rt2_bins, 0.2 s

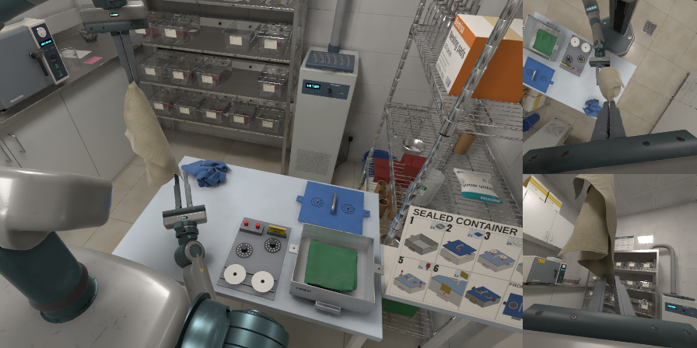R 571 154 236, 81 45 38, 48 -88 1, 17. L 553 214 582, 0 0 -100, -59 81 0, 2. Base. Camera -52 -285 912, 71 19 -68, 27 -96 2

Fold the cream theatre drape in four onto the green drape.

0 127 128 128 128 128 129 236 128 128 128 128 128 128 249 128 128 128
